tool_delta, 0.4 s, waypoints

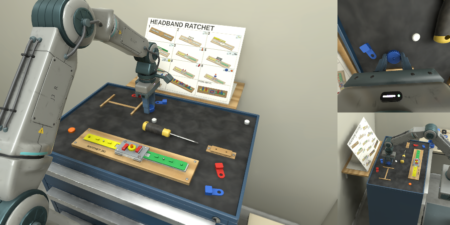R -75 523 791, 1 100 0, -39 0 -92, 36. Base. Camera 538, 0 57 82, 100 0 0

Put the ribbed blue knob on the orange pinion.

R519552446500500502490 B500500500
